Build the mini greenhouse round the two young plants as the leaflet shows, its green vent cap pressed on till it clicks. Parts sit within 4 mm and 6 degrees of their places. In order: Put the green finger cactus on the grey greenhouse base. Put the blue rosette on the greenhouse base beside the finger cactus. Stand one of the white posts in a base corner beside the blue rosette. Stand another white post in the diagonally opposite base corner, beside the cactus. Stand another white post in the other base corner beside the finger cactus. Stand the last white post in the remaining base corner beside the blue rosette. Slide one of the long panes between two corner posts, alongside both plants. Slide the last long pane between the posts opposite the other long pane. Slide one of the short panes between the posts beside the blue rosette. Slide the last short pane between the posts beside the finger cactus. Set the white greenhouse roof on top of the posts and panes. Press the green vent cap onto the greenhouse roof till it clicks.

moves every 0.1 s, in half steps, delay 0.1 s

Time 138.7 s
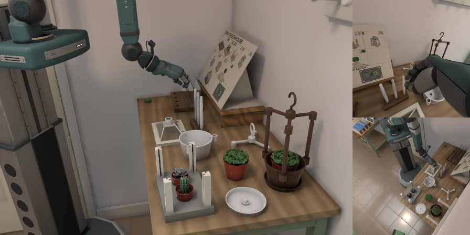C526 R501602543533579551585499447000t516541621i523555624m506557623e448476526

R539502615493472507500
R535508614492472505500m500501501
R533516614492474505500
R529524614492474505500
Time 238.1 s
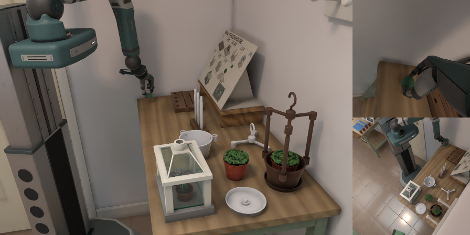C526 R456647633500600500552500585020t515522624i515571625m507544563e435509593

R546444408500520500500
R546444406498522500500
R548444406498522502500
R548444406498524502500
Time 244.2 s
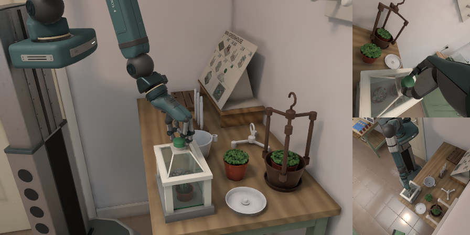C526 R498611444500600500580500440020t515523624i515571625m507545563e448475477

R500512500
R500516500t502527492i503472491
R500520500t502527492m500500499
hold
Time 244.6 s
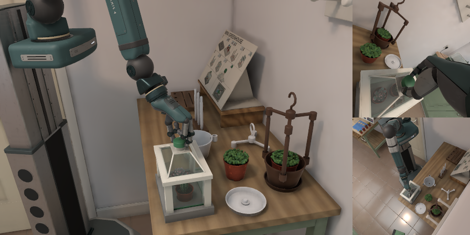C526 R498612444501600499580499440019t516523624i514570625m507545564e449476477

R498512500
R498498502
R500488502
R500486500
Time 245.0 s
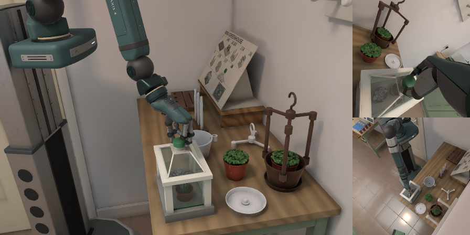C526 R497612444500600500580499440019t516523624i514570625m507545563e449477477

R500486500
hold
hold
R500500500
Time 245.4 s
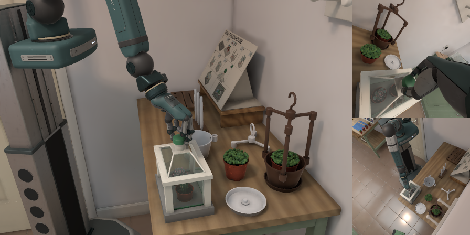C526 R498610444500600500580500440019t516523624i514570625m507545563e448475477

hold
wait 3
R500508500
R500514500t501521494i504479494
R500512500t500507499i501493499
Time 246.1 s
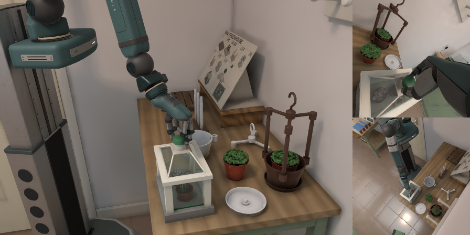C526 R498610444500600500580500440019t516523624i514570625m507545563e448475477

Rt500499500i500501500
Rt500497500i499503500
Rt500496500i500505500
Rt500494500i500506500m500499505
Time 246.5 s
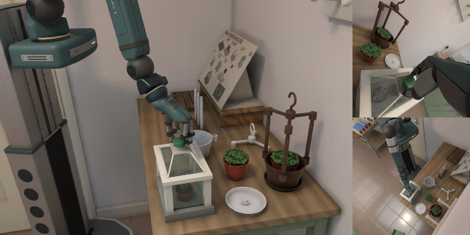C526 R498612444500600500580500440023t515521624i514572625m507545563e448476477

Rt500496500i501504500m500499506
Rt500498500m500500506
R500496500m500500506
R498478500m500500505
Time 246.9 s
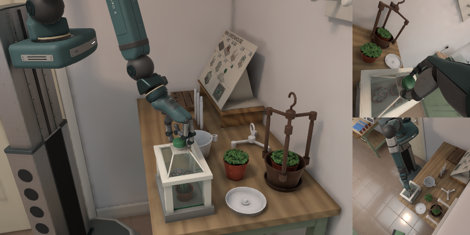C526 R498612444500600500580500440030t515516624i515577625m507544568e448476477

R498464498m500500504
R498470498
hold
hold
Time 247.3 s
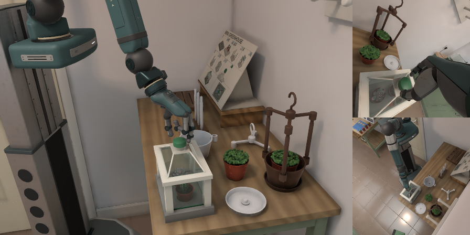C526 R497607444500600499580499440030t515516624i515578625m507544574e446472478

Rt500506500i500494500
Rt500512500i500488500
Rt500512500i500488500
Rt500510500i501488500
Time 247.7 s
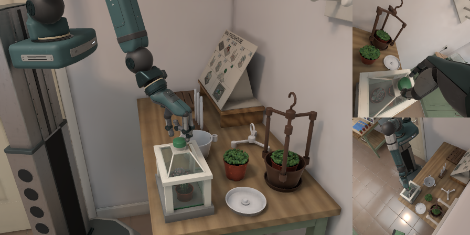C526 R497606444500600500580500440022t515521624i515572625m507544574e446472478

Rt500509500i500494500
Rt500503500i500495500
Rt500503500
Rt500502499i501496499
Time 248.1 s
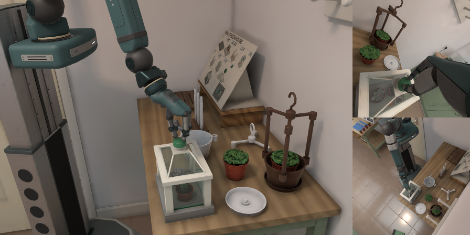C526 R497607444500600500580500440005t515532624i515561626m507544574e446472478

Rt501509498i502490497m500500498
R500504500t500501499i500498499m499500500
R500510500t500504499i500496499m500500499
R500514500t499497502i499506502m500500501
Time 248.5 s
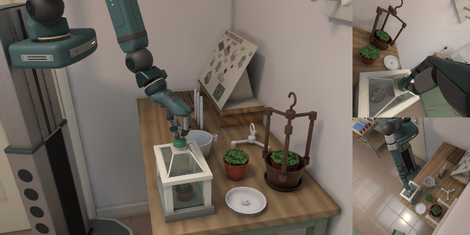C526 R497607444500600500580500440000t516537623i517554624m506544573e446472478

R498518500t499497501i499506502
R498522500t500502499i500501500m500499500
R500526500t500506498i500498499m500500497
R498530500502500502500t500504499i500499500
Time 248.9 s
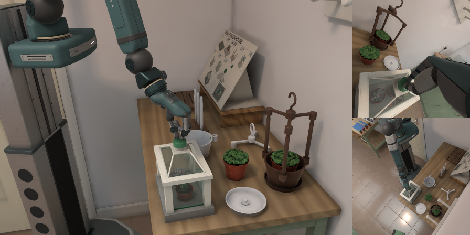C526 R497607444501600499580499439000t516537623i517553623m506544574e447473478

R498534500t500506499i500498500m500500497
Ri500497499m500500497
R498536500502500502500m500500497
Rt500505499i500499500m500500497
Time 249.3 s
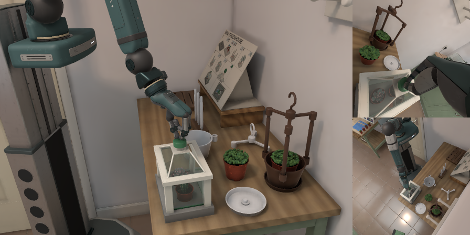C526 R498607444501600499579499439000t516537623i517553623m506544570e447473478

Rt500504499m500500497
Ri500500501m500500497
Rt500503499m500500497
R498534502t500503500i500502501m500500499
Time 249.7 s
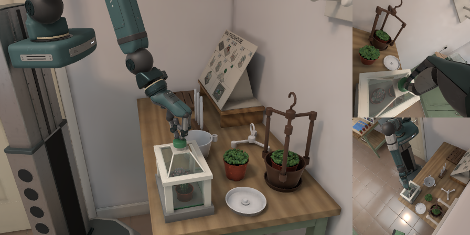C526 R498607444501600500579499439000t516536623i517552623m507544566e447473478

R498526502t500502500i500504501m500500501
R496516501t500501500i499505501m500500502
R498504502m500500503
R498496500t499499501i499505502
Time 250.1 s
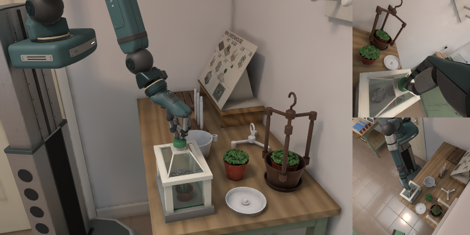C526 R497607444500600500579500439000t516537623i517553623m507544566e447473478

R498494500t500494501i499509502m500500502
Rt500486501i499516502m500499504
Rt500482500i499519500m500500505
Rm500500505
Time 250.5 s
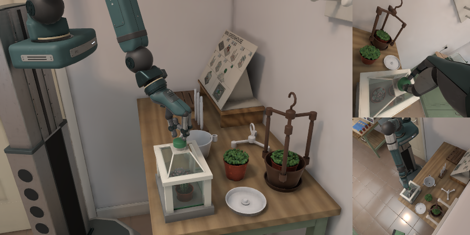C526 R497606444500600500579500439012t515527624i516566626m507543571e446472479

Rt500492500m500500502
Rm500500501
hold
R500502500
R502510500
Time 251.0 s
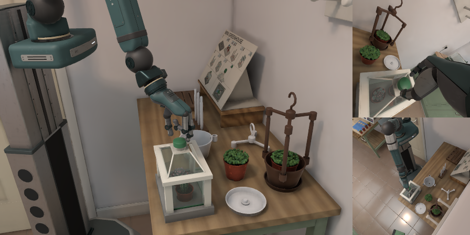C526 R497606444500600500579500439029t515516624i515577625m507544574e446472478

R502516500
R500520500
R500520500
R500514502
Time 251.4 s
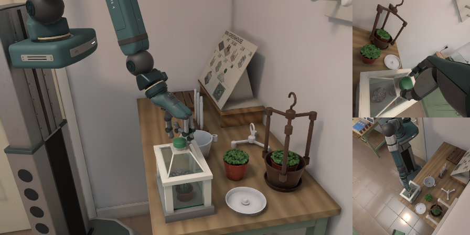C526 R497609444500600500579500439029t515516624i515577625m507544574e447474478

hold
hold
R500500500t500506500i500496500
hold
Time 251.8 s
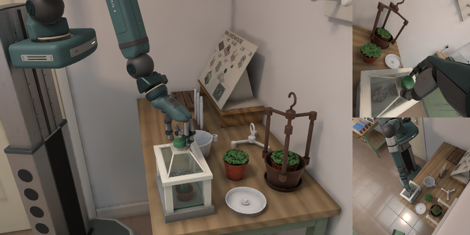C526 R497611444500600500579500439029t515517624i515577625m507544574e448475477

Rt500506500i500496500
Rt500505500i500496500
Rt500499500i500499500
Rt500509498i501491499m500500499
Rt501520494i502481495m500500497
Rt503529491i504473492
Rt503527491m500500497
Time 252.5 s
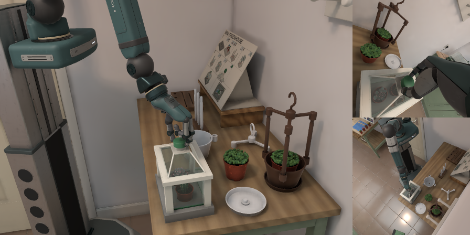C526 R497611444500600500579500439019t515523624i515572625m507544573e448475477

R500496500t503528491i504472491m500500497
R500492500m500500497
R500492500m500500497
hold
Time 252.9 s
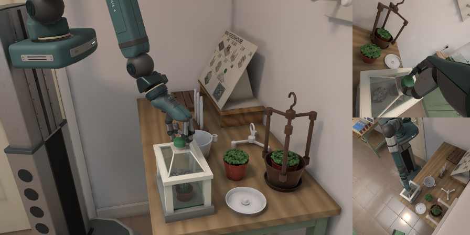C526 R497610444500600500579500439018t515524624i516571625m507544569e448475477

Rm500500497
hold
Rm500500497
hold
hold
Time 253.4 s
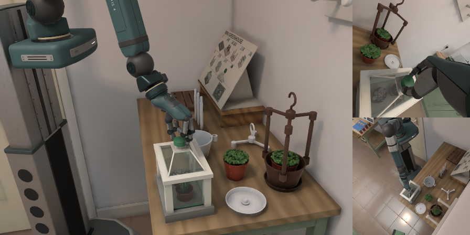C526 R497610444500600500579500439018t515524624i516571625m507544564e448475477

R500504500m500501499
R500508500
R500508500
hold
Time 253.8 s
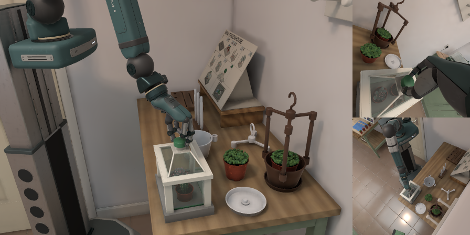C526 R497611444500600500579500439019t515524624i516571625m507545563e448475477

hold
Rt502521494i502479494
Rt501507499i501493499
Rt500499500i500501500
Rt500497500i500503500
Rt500496500i500505500
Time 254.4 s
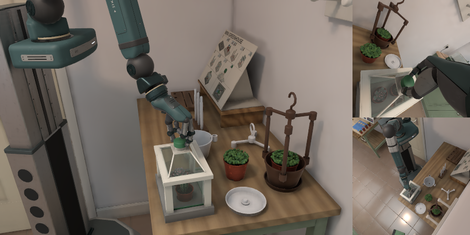C526 R497611444500600500579500439023t515521624i516573625m507545563e448476477

Rt500490500i500509500m500499505
Rt500492500i500507500m500498507
Rt500495500i499503500m500498507
Rt500499500m500500506
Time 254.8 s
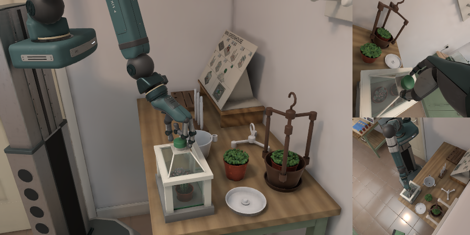C526 R497611444500600500579500439034t515513624i516581625m507543569e448476477

hold
Rm499501503
hold
Rm500500501
hold
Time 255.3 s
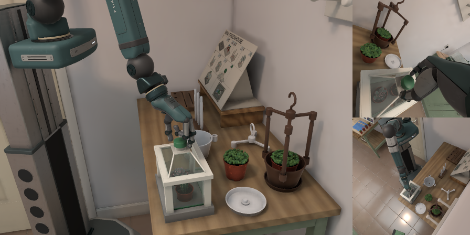C526 R497611444500600500579500439034t515513624i515581625m506543574e448476477

hold
R498476500
R496452501498500498500t500494500i500506500
R486444510493500491500t500482500i500518500
R475454518488500484500t500476498i500524498
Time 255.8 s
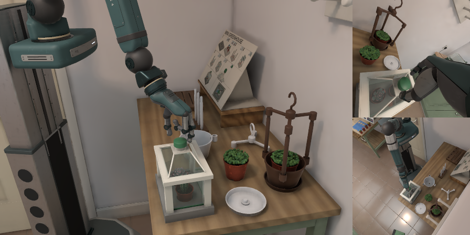C526 R497605444501600499579498439039t515510625i515585626m506543574e446472479

R464458527483500477500t500482498
R457458532480500473500
R452456535478500470500
R453458533478500470500
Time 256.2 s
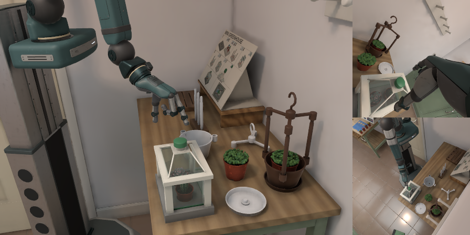C526 R490596450518597486577478441071t515488623i515606624m506543574e442465482

R461466529482500475500
R473476520485500482500
R484488510
R493496503497500495500
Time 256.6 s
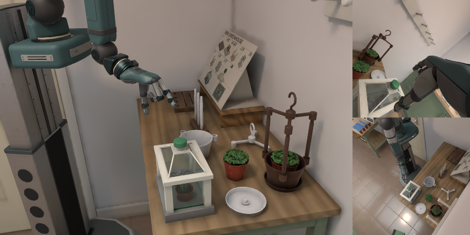C526 R483589454533591475572458445072t515488623i515606623m506543574e441464482

hold
R502502500500500500500
hold
R500500500
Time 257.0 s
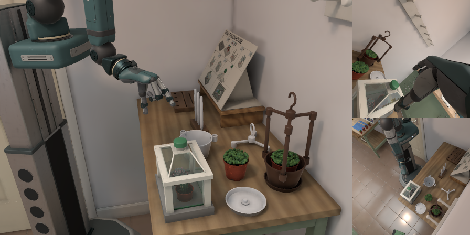C526 R483589455534591474572458445072t515488623i515606623m506543574e441465482

hold
hold
hold
hold
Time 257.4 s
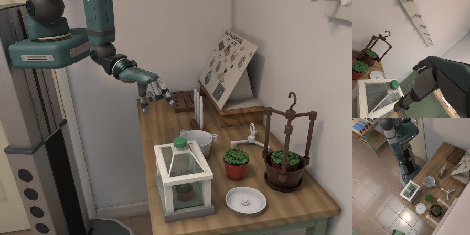C526 R483589455534591474572458445072t515488623i515606623m506543574e441465482

hold
hold
hold
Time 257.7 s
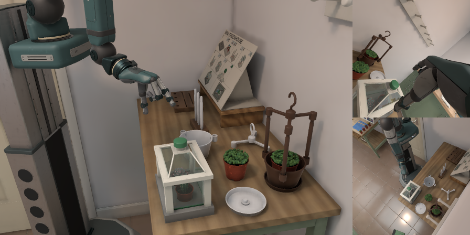C526 R483589455534591474572458445072t515488623i515606623m506543574e441465482

hold
hold
hold
hold
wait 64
done
